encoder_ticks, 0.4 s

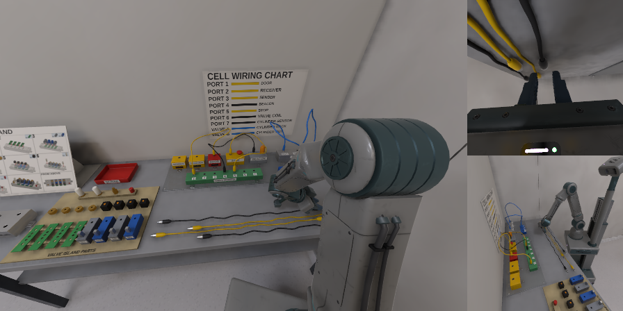R joints -14 18 4 133 -73 59 -35, 462 -62 38, 27 -76 -59, 94 34 0, 23. Torso joints 374. Base. Head 14 37. Camera 8 171 579, 77 20 -61, 25 -97 0
1889,2249,2093,3556,1223,2723,1650,23,374,0,0,2048,2212,2473

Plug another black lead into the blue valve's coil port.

1896,2284,2081,3564,1182,2700,1693,23,374,0,0,2048,2211,2474
